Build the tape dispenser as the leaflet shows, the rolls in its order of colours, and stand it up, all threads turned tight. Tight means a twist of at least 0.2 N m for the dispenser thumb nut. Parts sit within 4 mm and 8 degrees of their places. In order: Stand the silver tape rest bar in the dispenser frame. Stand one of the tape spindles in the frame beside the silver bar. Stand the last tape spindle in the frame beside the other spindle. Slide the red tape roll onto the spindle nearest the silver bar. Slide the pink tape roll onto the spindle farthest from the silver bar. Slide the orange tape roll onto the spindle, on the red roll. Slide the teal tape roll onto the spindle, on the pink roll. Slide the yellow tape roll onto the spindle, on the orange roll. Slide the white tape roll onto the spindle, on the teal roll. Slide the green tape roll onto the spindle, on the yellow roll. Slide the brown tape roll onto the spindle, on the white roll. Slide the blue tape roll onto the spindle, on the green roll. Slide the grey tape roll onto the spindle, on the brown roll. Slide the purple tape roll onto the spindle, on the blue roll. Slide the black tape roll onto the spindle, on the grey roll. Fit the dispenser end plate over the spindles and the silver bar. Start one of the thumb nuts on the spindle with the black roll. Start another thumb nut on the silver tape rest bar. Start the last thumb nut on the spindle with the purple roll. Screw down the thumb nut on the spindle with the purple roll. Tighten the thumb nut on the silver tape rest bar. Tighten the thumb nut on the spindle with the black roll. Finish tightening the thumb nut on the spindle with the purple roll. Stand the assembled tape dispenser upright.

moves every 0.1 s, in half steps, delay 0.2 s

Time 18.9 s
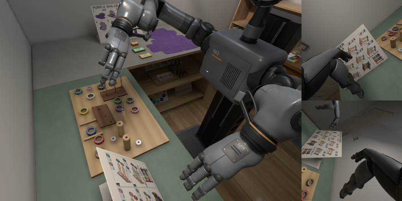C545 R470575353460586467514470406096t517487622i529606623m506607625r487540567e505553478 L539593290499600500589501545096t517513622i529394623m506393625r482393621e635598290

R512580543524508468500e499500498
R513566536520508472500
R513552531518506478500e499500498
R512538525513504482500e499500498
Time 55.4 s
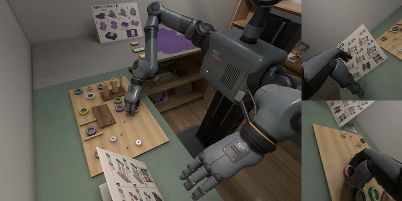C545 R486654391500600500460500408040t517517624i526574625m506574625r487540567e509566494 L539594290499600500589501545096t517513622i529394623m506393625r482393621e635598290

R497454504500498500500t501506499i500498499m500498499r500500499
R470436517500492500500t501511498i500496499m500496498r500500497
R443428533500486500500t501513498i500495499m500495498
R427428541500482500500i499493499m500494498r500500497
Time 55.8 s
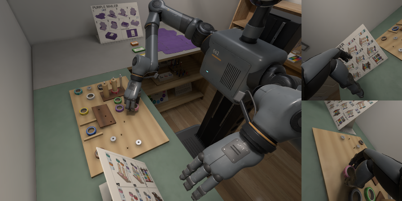C545 R485647392500600500461500408038t517518624i526573625m506572625r487540566e510563495 L539594290499600500589501545096t517513622i529394623m506393625r482393621e635598290

R421432544502480499500r500500497
R416436546502480499500r500500497
R412440548500480500500t501512498r500500497
R410448549500478500500
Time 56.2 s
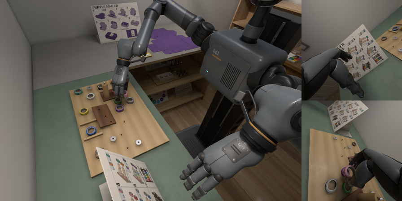C545 R468632401500600500474500404037t517519623i526573625m506572624r487540562e515554498 L539593290499600500589501545096t517513622i529394623m506393625r482393621e635598290

R410454549500478500500r500501497e481504476
R427474541502482499500
R445492529500488500500
R470506517500494500500r500501499
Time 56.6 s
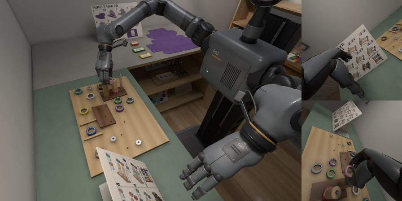C545 R449621412500600500489500401037t517519623i526572625m506572624r487541559e513555496 L539593290499600500589501545096t517513622i529394623m506393625r482393621e635598290

R490510507
R499508503503500501500
Rr500501499
hold
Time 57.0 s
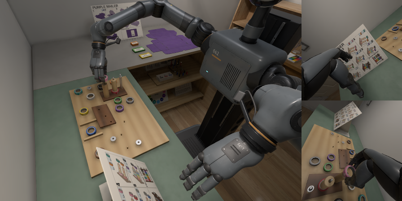C545 R443623415500600500493500400037t517519623i526572625m506572624r487542557e510557493 L539593290499600500589501545096t517513622i529394623m506393625r482393621e635598290

hold
R501512497
R501524497501500497500
R499532498
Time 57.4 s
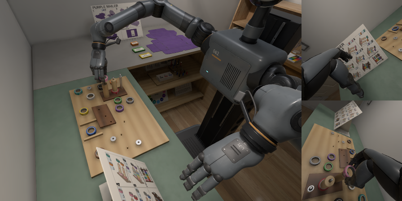C545 R443623415500600501493501400037t517519623i526572625m506572624r486543557e510557492 L539594290499600500589501545096t517513622i529394623m506393625r482393621e635598290

R498536501
R500542500
R502552499e492512493
R500560500e490514489
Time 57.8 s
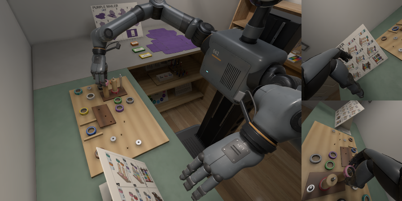C545 R443631415501600501493501400037t517519623i526573625m506572624r486543557e509559491 L539594290499600500589501545096t517513622i529394623m506393625r482393621e635598290

R498564501
R500556500
R501542502
R501522502
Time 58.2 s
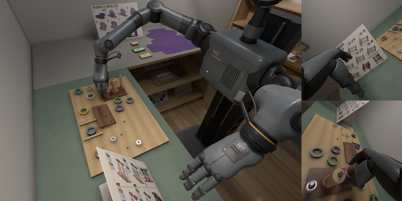C545 R443644414502600501493501400037t517519623i526572625m506572624r486543557e507563489 L539594290499600500589501545096t517513622i529394623m506393625r482393621e635599290

hold
hold
R500500500t500509499i500495499m500496499
R500502500t500503500i500498500m500499500
Rt500499500i500501500m500501500
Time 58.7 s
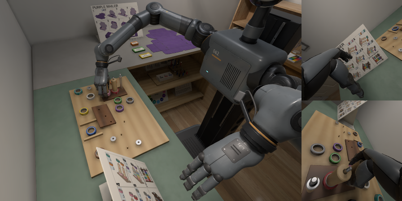C545 R443648415501600501493501400037t517519623i526573625m506572624r486543557e506565489 L539593290499600500589501545096t517513622i529394623m506393625r482393621e635598290

Rt500499500i500502500
R500498500t500498500i500502500m500502500
R500492500t500498500i500502500m500503500
R500476500500504500500t500495500i501506500m500507500r500499502
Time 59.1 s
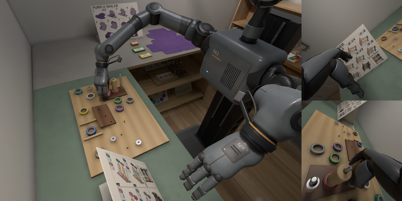C545 R443648415501600501493501400041t516517624i526574625m506573624r486543557e506566489 L539593290499600500589501545096t517513622i529394623m506393625r482393621e635598290

R501454502500508500500t501491500i501511500m500511500r500499505
R502426504500512500500r500499505e518464518
R502406508500516500500t500495500m500506500r500499506e525456523
R504396521500524500500r500499505e535458534
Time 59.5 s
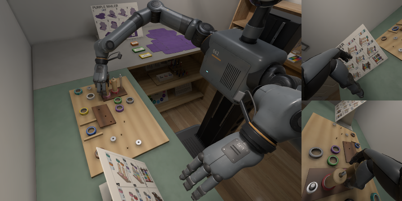C545 R443641415501600501489501401056t517510624i527582625m506582625r487542560e507563490 L539594290500600500589501545096t517513622i529394623m506393625r482393621e635598290

R504408536500532500500r500499504e545466545
R506454562500542500500
R508508583500550500500r500500501
R509552585500552500500r500500501
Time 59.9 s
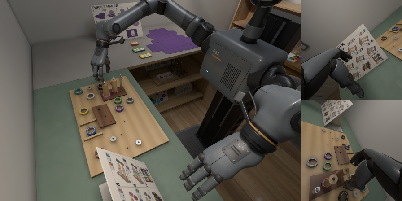C545 R444620421500600501468501405062t517507624i527586625m506586625r487540566e515554498 L539594290499600500589501545096t517513622i529394623m506393625r482393621e635598290

R507576572500550500500t500501500
R505586564501546502500
R506582557501542502500
R508566547500534500500
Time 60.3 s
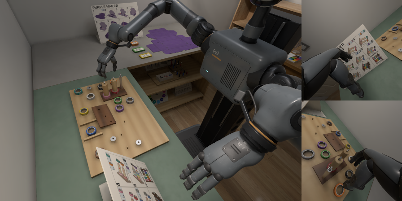C545 R446632438501600500435501424062t517507624i527586625m506586625r487540567e526556510 L539593290499600500589501545096t517513622i529394623m506393625r482393621e635598290

R504544536498524501500
R502522517499512503500
R500508504501504502500
R500500500
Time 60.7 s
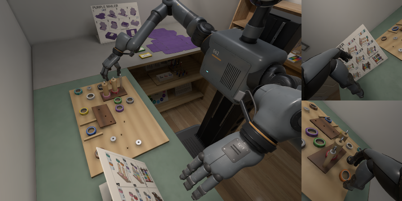C545 R447645447500600500420500440062t517507624i527586625m506586625r487540567e530559514 L539593290499600500589501545096t517513622i529394623m506393625r482393621e635598290

hold
hold
hold
R498522501t500505500i500495500m500495500
R498544501
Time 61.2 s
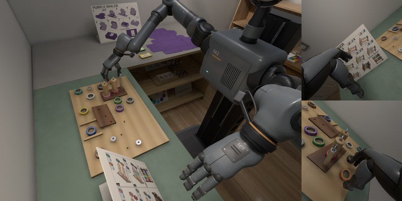C545 R447645447499600500419500441062t517507624i527586625m506586625r487540567e530560514 L539593290499600500589501545096t517513622i529394623m506393625r482393621e635598290

R500544500i500495500m500495500
R500530500499500498500t500504500i500495500m500495500
R500514500t500504500i500495500m500495500
R501504502t500504500i500495500m500495500
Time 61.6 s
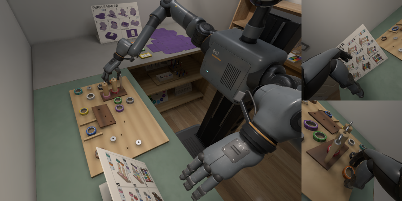C545 R447653447500600500419500441052t517512624i527581625m506581625r487540567e527561513 L539594290499600500589501545096t517513622i529394623m506393625r482393621e635598290

Rt500504500i500495500m500495500
Rt500504500i500495500m500495500
Rt500504500i500495500m500495500
R500496500t500499500i500499500m500495500
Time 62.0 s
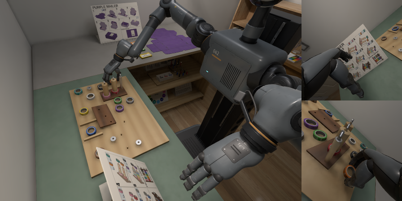C545 R447654448500600500419500441041t517517624i526574625m506574625r487540567e526561512 L539593290499600500589501545096t517513622i529394623m506393625r482393621e635598290

R500478500t500503500i500499500m500499500
R501454497500504500500t501509499i500497499m500498499r500500498
R506428486500516500500t501514498i500494499m500497498r500500497
R510410471500530500500m500495498
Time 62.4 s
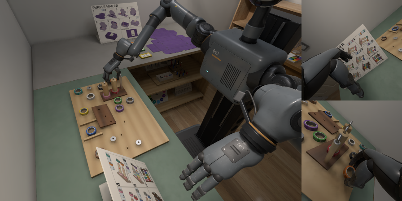C545 R447651448500600500419500441039t517516624i526573625m506572625r487540567e527561513 L539594290499600500589501545096t517513622i529394623m506393625r482393621e635598290

R514406453502546499500t501513498i499492499m500493498r500500497
R517412440502554499500r500500497
R520424432500558500500r500500497e469476469
R520438432500558500500m500494499r500500497e455474455
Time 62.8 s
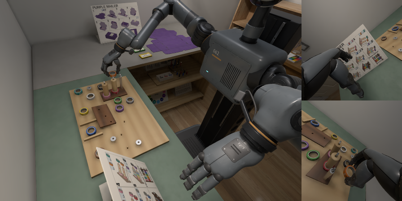C545 R449632440500600500406500465037t517519624i526572625m506572624r487540563e531559515 L539593290499600500589501545096t517513622i529394623m506393625r482393621e635598290

R515464441501546502500
R514492457502530499500r500501497
R506506477502516499500
R501510493
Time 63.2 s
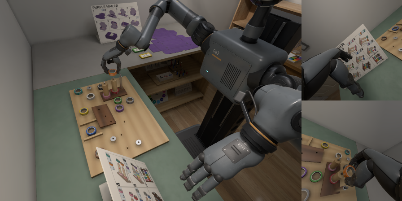C545 R453621427499600500400499502037t517518624i526572625m506572625r487540560e523554507 L539594290499600500589501545096t517513622i529394623m506393625r482393621e635598290

R500508500r500501499
hold
hold
R500512500
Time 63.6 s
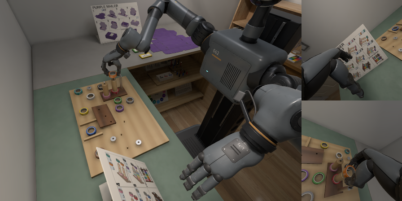C545 R453622425500600500400500507037t517518624i526572625m506572625r487542557e520554503 L539593290499600500589501545096t517513622i529394623m506393625r482393621e635598290

R498524501498500501500
R498532501
R500536500
R500544500
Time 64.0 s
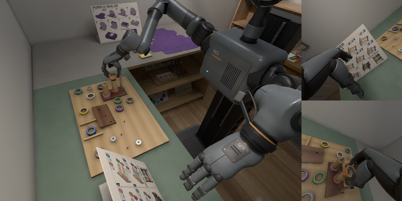C545 R453626425499600500400499507037t517518624i526572625m506572625r487542557e519555503 L539594290499600500589501545096t517513622i529394623m506393625r482393621e635598290

R501552502
R501560502
R500564500e484512486
R500556500
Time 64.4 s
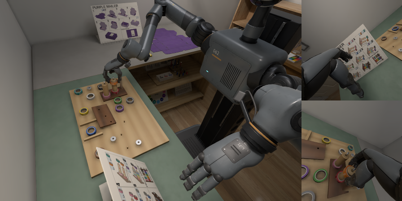C545 R453636425499600500400499507037t517518624i526572625m506572625r487542557e517557502 L539593290499600500589501545096t517513622i529394623m506393625r482393621e635598290

R500542500
R500522500
R500506500
hold
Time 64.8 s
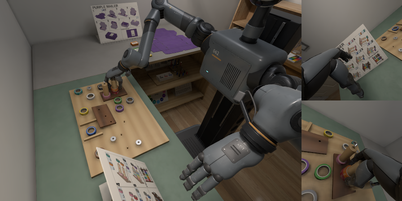C545 R453648425500600500400500507037t517518624i526572625m506572625r487542557e514560499 L539594290499600500589501545096t517513622i529394623m506393625r482393621e635598290

hold
R500500500t501506499i500497499m500497499
R500502500t501500500i500499500m500499500
Rt500499500i500501500m500501500
Rt500499500i500502500m500502500
R500498500t500499500i500503500m500503500
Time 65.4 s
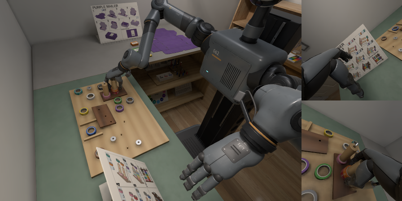C545 R453648425499600499400499507038t517517624i526572625m506572625r487542557e513561499 L539593290499600500589501545096t517513622i529394623m506393625r482393621e635598290

R500492500t500498500i500503500m500503500
R500474500t500493500i501509500m500509500r500499503
R500454500t500490500i501511500m500512500r500499505
R496426500t500493500r500499505
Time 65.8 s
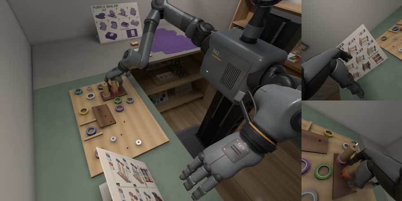C545 R453647425499600499400499507043t517516624i526575625m506575625r487542557e514561499 L539594290499600500589501545096t517513622i529394623m506393625r482393621e635598290

R488406499r500499506
R474400497m500501500
R454412496r500500503e501474488
R426456494r500500502e481482467
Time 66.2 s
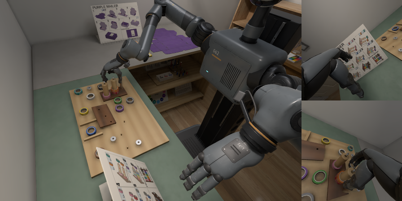C545 R452632425499600499400499507062t517507624i527586625m506586625r487541563e517557502 L539593290499600500589501545096t517513622i529394623m506393625r482393621e635598290

R405504493
R401540493
R406562495500500500500
R412572494
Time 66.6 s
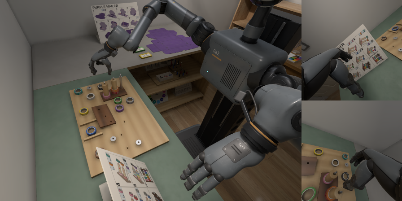C545 R437622424500600500400500507063t517507624i527586625m506586625r487540567e514554496 L539593290499600500589501545096t517513622i529394623m506393625r482393621e635598290

R415572495
R412566494e463544434
R415560495e466544427
R428542495
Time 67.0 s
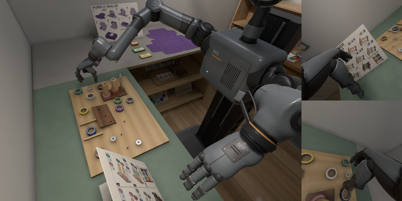C545 R417636423501600500400501507063t517507624i527586625m506586625r487540567e504561483 L539593290499600500589501545096t517513622i529394623m506393625r482393621e635598290

R447522497
R473508500
R494504501
hold
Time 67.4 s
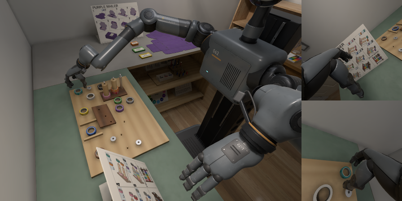C545 R401645421501600500400501507063t517507624i527586625m506586625r487540567e499569469 L539594290499600500589501545096t517513622i529394623m506393625r482393621e635598290

hold
hold
hold
R498524501t500504500i500496500m500495500
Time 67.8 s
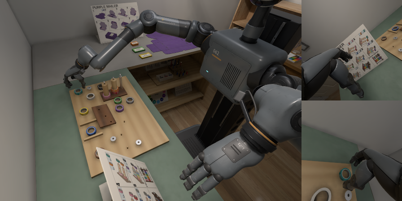C545 R400645422500600500400500507063t517507624i527586625m506586625r487540567e499570468 L539593290499600500589501545096t517513622i529394623m506393625r482393621e635598290

R498544501502500499500
R500546500t500504500i500496500m500495500
R498530501t500504500i500496500m500494500
R500516500t500504500i500495500m500494500
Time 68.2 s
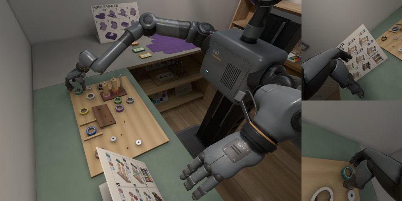C545 R400651422500600501400500507056t517510624i527583625m506582625r487540567e498573467 L539593290499600500589501545096t517513622i529394623m506393625r482393621e635598290

Rt500504500i500495500m500494500
Rt500504500i500495500m500494500
Rt500504500i499495500m500494500
Rt500504500i499494500m500494500
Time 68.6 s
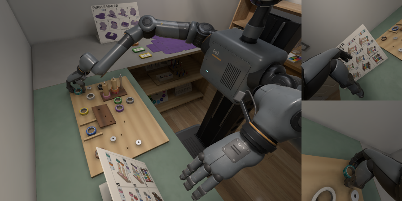C545 R400654422500600501400500507045t517514624i526578625m506575625r487540567e498576466 L539593290499600500589501545096t517513622i529394623m506393625r482393621e635598290

R501496502t500499500i499494500m500499500
R501478502t500499500i499494500
R504456500t500505499i500498499m500497498r500500499
R529436495t501512498i500498499m500495498r500500497e511450530
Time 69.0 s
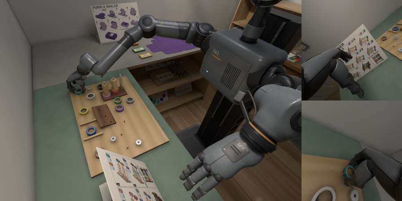C545 R400654422500600501400500507040t517515624i526572625m506571625r487540567e498575466 L539594290499600500589501545096t517513622i529394623m506393625r482393621e635598290

R557426489t501510499i500499499e518438549
R577424489t501509499i500497499r500500497e525440559
R586428489t500509499i500495499m500495499r500500497e528446557
R589436487t500510499r500500497e530454552
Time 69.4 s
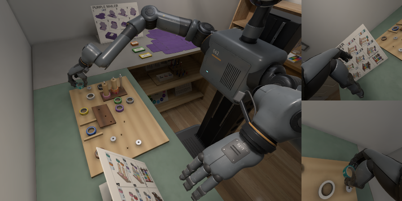C545 R408639420500600500400500507038t517517623i526572625m506570624r487540564e500566473 L539594290500600500589500545096t517513622i529394623m506393625r482393621e635598290

R593440485t501512498i500495499m500494498r500500497e530464548
R595450484i500494499r500500497e530470543
R593458485e527478536
R577476489r500501498e520486526
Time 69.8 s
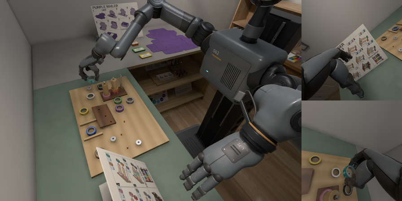C545 R428625417499600500400499507037t517517623i526572624m506570624r487540560e507556485 L539594290500600500589500545096t517513622i529394623m506393625r482393621e635598290

R556494492r500501498e512492516
R529508495
R508512498
R500508500r500501499
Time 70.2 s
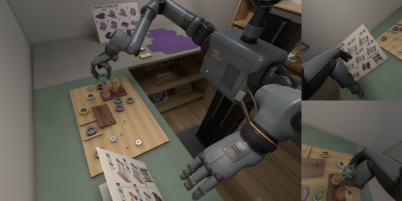C545 R443621415499600500400499507037t517517623i526572624m506570624r487541558e512552492 L539593290499600500589501545096t517513622i529394623m506393625r482393621e635598290

hold
hold
R498512501502500499500
R496524500504500498500
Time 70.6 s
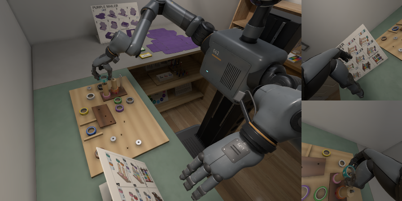C545 R443623415500600500400500507037t517517623i526572624m506570624r487542557e511553492 L539593290499600500589501545096t517513622i529394623m506393625r482393621e635598290

R497532499
R500536500
R501544502
R501552502
